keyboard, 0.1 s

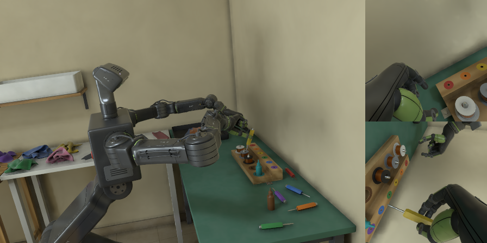R 230 466 1240, 82 57 -3, 8 -6 99, 13, tips 15 32 124, 23 59 126, 6 60 125, -10 43 56, -22 42 51. L 237 550 1536, 16 95 -27, -99 15 -6, 25, tips 15 -19 124, 15 -75 125, 6 -43 74, -10 -40 66, -21 -39 60. Base. Camera 663, -4 29 96, 99 12 0

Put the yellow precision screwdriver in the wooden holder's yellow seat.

R> d7 f3 w19 l3 x12 L> f1 k1 l1 x1
